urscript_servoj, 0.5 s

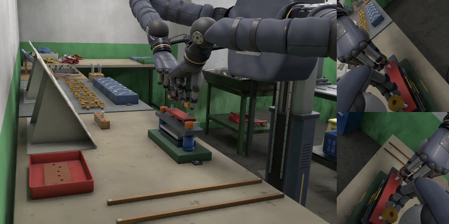R joints 107 38 -116 123 96 -33 -5, 391 -25 149, -1 0 -100, 11 99 0, 19, tips 15 30 124, 24 64 125, 6 62 125, -10 42 56, -22 42 51. L joints 81 53 -85 119 105 -59 -36, 405 101 150, 0 0 -100, 10 100 0, 19, tips 15 -29 124, 24 -63 126, 6 -62 125, -10 -43 56, -22 -42 51. Torso joints 727. Base. Camera 917 945 352, -46 -86 -23, -89 46 3
servoj([1.8707, 0.6708, -2.0282, 2.1521, 1.6836, -0.5756, -0.0815]) # right
rq_move(206) # right
set_thumb([0.015, 0.030, 0.124]) # right
set_index([0.024, 0.064, 0.125]) # right
set_middle([0.006, 0.062, 0.125]) # right
set_ring([-0.010, 0.042, 0.056]) # right
set_little([-0.022, 0.042, 0.051]) # right
servoj([1.4102, 0.9243, -1.4869, 2.0693, 1.8266, -1.0333, -0.6288]) # left
rq_move(205) # left
set_thumb([0.015, -0.029, 0.124]) # left
set_index([0.024, -0.063, 0.126]) # left
set_middle([0.006, -0.062, 0.125]) # left
set_ring([-0.010, -0.043, 0.056]) # left
set_little([-0.022, -0.042, 0.051]) # left
set_torso([0.727])
set_base([0.000, 0.000, 0.0000])

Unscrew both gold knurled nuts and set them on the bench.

servoj([1.8140, 0.9091, -2.0387, 2.1086, 1.8590, -0.6554, -0.4759]) # right
rq_move(245) # right
set_thumb([0.017, 0.050, 0.117]) # right
set_index([0.022, 0.054, 0.122]) # right
set_middle([0.006, 0.052, 0.121]) # right
set_ring([-0.010, 0.041, 0.057]) # right
set_little([-0.021, 0.042, 0.051]) # right
servoj([1.4612, 1.1244, -1.5644, 2.2093, 1.4552, -0.8817, 0.0421]) # left
rq_move(245) # left
set_thumb([0.017, -0.049, 0.117]) # left
set_index([0.022, -0.052, 0.122]) # left
set_middle([0.006, -0.053, 0.121]) # left
set_ring([-0.010, -0.043, 0.055]) # left
set_little([-0.021, -0.041, 0.051]) # left
set_base([0.000, 0.000, 0.0003])
